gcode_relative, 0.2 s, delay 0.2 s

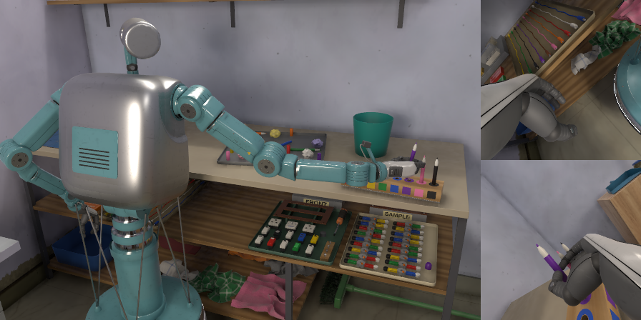R 336 -904 876, 96 -25 -9, -25 -97 1, 0, tips 20 35 107, 19 55 108, 6 45 63. L 111 323 479, -26 0 -97, -97 0 26, 46, tips 15 -16 124, 21 -77 125, 4 -77 125. Base. Camera -1123 -945 1456, 84 38 -38, 40 -92 -4

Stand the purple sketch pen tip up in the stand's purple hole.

T1 G91 G1 X1.3 Y-1.6 Z0.0 A-4.9 B1.0 C0.0 S0.0
